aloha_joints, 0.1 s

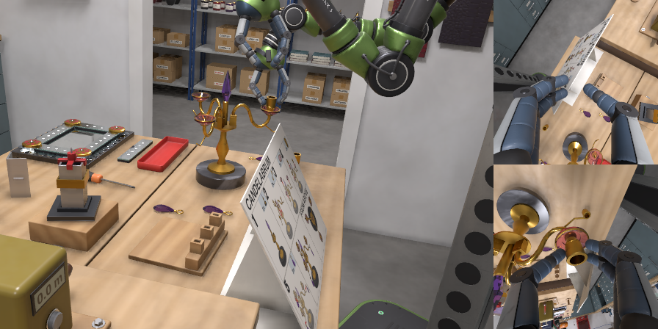R joints -43 31 65 15 -64 -169, 478 253 255, -34 18 -92, -77 -61 17, 29, tips 0 -24 145, 12 22 147, -12 23 147. L joints 38 7 130 -34 -103 166, 287 545 431, -48 23 -85, 57 81 -11, 22, tips 0 20 146, 12 -19 147, -12 -19 147. Torso joints 833. Base. Camera -289 1292 602, 58 -72 -39, -75 -65 9
[0.667, 0.117, 2.263, -0.595, -1.793, 2.889, 0.18, 0.000, 0.020, 0.146, 0.012, -0.019, 0.147, -0.012, -0.019, 0.147, -0.749, 0.541, 1.140, 0.260, -1.111, -2.947, 0.23, 0.000, -0.024, 0.145, 0.012, 0.022, 0.147, -0.012, 0.023, 0.147, 0.833, 0.000, 0.000, 0.000]

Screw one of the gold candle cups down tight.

[0.667, 0.116, 2.265, -0.595, -1.794, 2.889, 0.18, 0.000, 0.020, 0.146, 0.012, -0.019, 0.147, -0.012, -0.019, 0.147, -0.751, 0.533, 1.154, 0.237, -1.109, -2.905, 0.16, 0.000, -0.020, 0.145, 0.012, 0.016, 0.147, -0.012, 0.018, 0.147, 0.833, 0.000, 0.000, 0.000]
